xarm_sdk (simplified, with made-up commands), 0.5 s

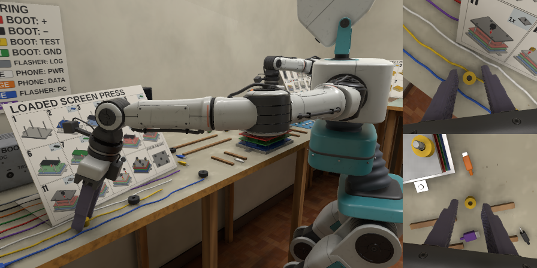R 346 -250 54, 0 0 -100, 77 -64 0, 40. L 547 661 18, 34 15 -93, 40 -92 0, 40. Base. Camera 41 1080 390, 42 -86 -28, -90 -44 -1
right.set_servo_cartesian([346.0, -249.5, 53.9, -179.8, 0.1, 50.4])
right.set_gripper_position(267)
left.set_servo_cartesian([547.5, 660.9, 17.7, 179.9, -21.8, 23.8])
left.set_gripper_position(267)
base.move(0.0, 0.0, 0.0)

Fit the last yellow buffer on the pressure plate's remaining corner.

right.set_servo_cartesian([346.1, -250.1, 48.5, -180.0, 0.1, 50.3])
left.set_servo_cartesian([547.5, 660.6, 22.8, 179.9, -21.9, 23.8])
left.set_gripper_position(108)
